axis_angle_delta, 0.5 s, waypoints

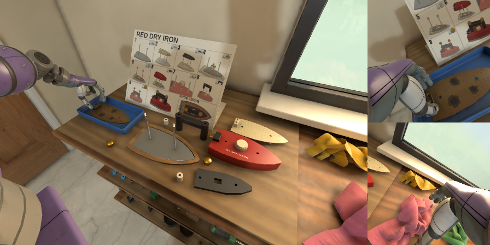R 462 -202 218, 0 0 -100, 100 0 0, 96, tips 15 -12 123, 21 106 124, 4 106 125, -13 107 122. L 358 693 52, 3 -17 -98, -98 -22 0, 42, tips 15 -19 124, 24 -75 126, 6 -75 125, -10 -40 66. Base. Head 41 43. Camera 175 55 457, 55 48 -68, 65 -76 0

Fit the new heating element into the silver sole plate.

right position: 0.0 -0.1 0.0
left position: 4.5 -14.6 13.7; rotation: 0.98 0.20 0.10 2.5; thumb: 0.0 0.0 0.0; index: 0.0 0.0 0.0; middle: 0.0 0.0 0.0; ring: 0.0 0.0 0.0
base: 0.0 0.0 0.0
head: -0.1 0.0
